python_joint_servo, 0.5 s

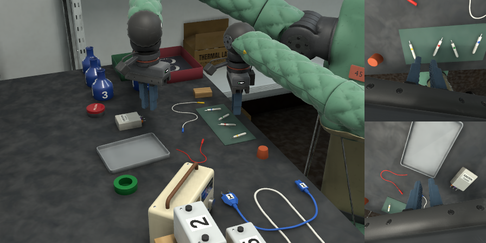R joints -11 113 14 119 110 -81 29, 593 -512 134, 0 0 -100, 4 -100 0, 15. L joints 92 -9 -82 109 94 -97 -120, 409 -336 78, 0 0 -100, -85 -53 0, 19. Torso joints 458. Camera 1475 84 693, -75 -42 -50, -48 87 -1
right.servo_j([-0.188, 1.969, 0.237, 2.071, 1.926, -1.412, 0.513])
right.gripper.move(0.015)
left.servo_j([1.604, -0.150, -1.431, 1.900, 1.634, -1.690, -2.100])
left.gripper.move(0.019)
torso.move(0.458)

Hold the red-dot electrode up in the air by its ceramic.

right.servo_j([-0.202, 1.976, 0.244, 2.074, 1.927, -1.399, 0.519])
left.servo_j([1.596, -0.182, -1.448, 1.899, 1.624, -1.671, -2.189])
torso.move(0.452)
